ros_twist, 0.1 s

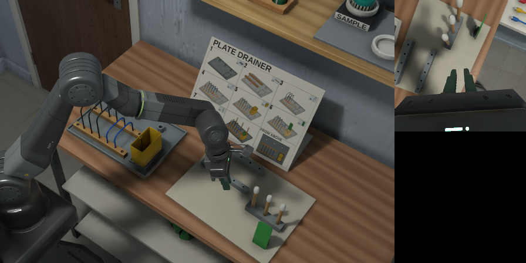R 429 -512 180, 4 -28 -96, -91 -41 9, 15. Base. Camera -339 -870 1429, 54 33 -77, 56 -83 4

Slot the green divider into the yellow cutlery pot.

twist: {linear: {x: -0.027, y: -0.199, z: -0.002}, angular: {x: 0.08, y: 0.07, z: -0.75}}
gripper: {position: 0.015}
cmd_vel: {linear: {x: 0.000, y: 0.000}, angular: {z: 0.00}}
